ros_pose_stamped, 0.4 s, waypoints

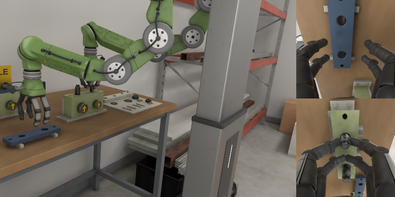R 511 73 135, -1 0 -100, -100 -2 1, 13, tips 18 -15 146, 18 15 146, -18 5 142, -18 -5 142. L 437 414 68, 0 0 -100, 100 0 0, 70, tips 18 44 147, 18 -42 147, -18 -42 147, -18 43 147. Base. Camera -428 957 426, 54 -80 -25, -81 -58 9
right_pose: {position: {x: 0.5112, y: 0.0730, z: 0.1345}, orientation: {x: 0.713, y: -0.701, z: -0.002, w: 0.003}}
right_gripper: {position: 0.0132}
right_thumb: {thumb_x: 0.0184, thumb_y: -0.0147, thumb_z: 0.1456}
right_index: {index_x: 0.0184, index_y: 0.0145, index_z: 0.1458}
right_middle: {middle_x: -0.0184, middle_y: 0.0052, middle_z: 0.1417}
right_ring: {ring_x: -0.0184, ring_y: -0.0054, ring_z: 0.1418}
left_pose: {position: {x: 0.4366, y: 0.4145, z: 0.0677}, orientation: {x: 0.706, y: 0.708, z: -0.001, w: 0.001}}
left_gripper: {position: 0.0701}
left_thumb: {thumb_x: 0.0184, thumb_y: 0.0436, thumb_z: 0.1471}
left_index: {index_x: 0.0184, index_y: -0.0425, index_z: 0.1469}
left_middle: {middle_x: -0.0184, middle_y: -0.0425, middle_z: 0.1469}
left_ring: {ring_x: -0.0184, ring_y: 0.0426, ring_z: 0.1468}
base: {forward: 0.0000, left: 0.0000, turn_left: 0.000}

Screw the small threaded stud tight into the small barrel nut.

right_pose: {position: {x: 0.5258, y: 0.0662, z: 0.1345}, orientation: {x: 0.315, y: -0.949, z: -0.002, w: 0.001}}
right_gripper: {position: 0.0000}
right_thumb: {thumb_x: 0.0184, thumb_y: 0.0056, thumb_z: 0.1349}
right_index: {index_x: 0.0184, index_y: -0.0166, index_z: 0.1296}
right_middle: {middle_x: -0.0184, middle_y: -0.0139, middle_z: 0.1315}
right_ring: {ring_x: -0.0184, ring_y: 0.0145, ring_z: 0.1301}
left_pose: {position: {x: 0.4357, y: 0.4145, z: 0.0680}, orientation: {x: 0.706, y: 0.709, z: -0.004, w: -0.001}}
left_gripper: {position: 0.0703}
left_thumb: {thumb_x: 0.0184, thumb_y: 0.0434, thumb_z: 0.1471}
left_index: {index_x: 0.0184, index_y: -0.0427, index_z: 0.1469}
left_middle: {middle_x: -0.0184, middle_y: -0.0427, middle_z: 0.1469}
left_ring: {ring_x: -0.0184, ring_y: 0.0428, ring_z: 0.1469}
base: {forward: -0.0001, left: 0.0000, turn_left: 0.000}
